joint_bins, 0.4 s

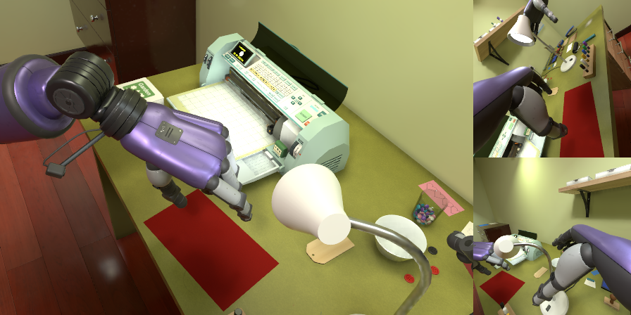R joints 40 19 -13 111 63 -74 27, 770 -84 292, -5 73 -68, 90 33 29, 168, tips 26 -18 216, 37 182 218, 7 183 219, -22 184 213, -49 181 180. L joints 23 50 -16 129 58 -65 -13, 676 314 121, 33 -4 -94, -57 79 -23, 82, tips 27 -9 218, 27 -157 219, 10 -76 130, -17 -70 116, -37 -68 104. Torso joints 396. Camera 414 -118 755, 42 58 -70, 84 -53 7

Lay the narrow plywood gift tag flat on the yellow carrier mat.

128 128 128 128 128 128 128 255 128 128 128 128 128 128 128 128 128 128 128 128 128 128 128 149 108 96 112 102 139 86 91 128 119 128 128 140 128 128 128 128 128 128 128 128 128 128 129
